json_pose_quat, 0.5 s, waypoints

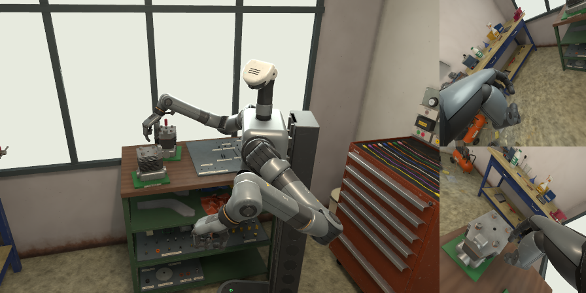R 615 -383 217, -1 -1 -100, 82 57 -1, 13, tips 17 26 123, 25 67 125, 6 44 75, -13 40 67. L 218 511 284, 0 0 -100, -98 19 0, 10, tips 18 -28 107, 26 -65 109, 6 -44 75, -13 -40 67. Camera 152 1247 957, 5 -90 -43, -100 -6 2
{"right": {"position": [0.615, -0.383, 0.217], "rotation": [0.000, 0.462, 0.887, -0.007], "gripper": 0.013, "thumb": [0.017, 0.026, 0.123], "index": [0.025, 0.067, 0.125], "middle": [0.006, 0.044, 0.075], "ring": [-0.013, 0.040, 0.067]}, "left": {"position": [0.218, 0.511, 0.284], "rotation": [0.001, 0.635, -0.773, 0.001], "gripper": 0.010, "thumb": [0.018, -0.028, 0.107], "index": [0.026, -0.065, 0.109], "middle": [0.006, -0.044, 0.075], "ring": [-0.013, -0.040, 0.067]}}

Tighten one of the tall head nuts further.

{"right": {"position": [0.610, -0.360, 0.204], "rotation": [0.000, 0.171, 0.985, -0.004], "gripper": 0.014, "thumb": [0.017, 0.025, 0.123], "index": [0.025, 0.068, 0.125]}, "left": {"thumb": [0.018, -0.028, 0.108], "index": [0.025, -0.065, 0.109], "middle": [0.006, -0.044, 0.074]}}
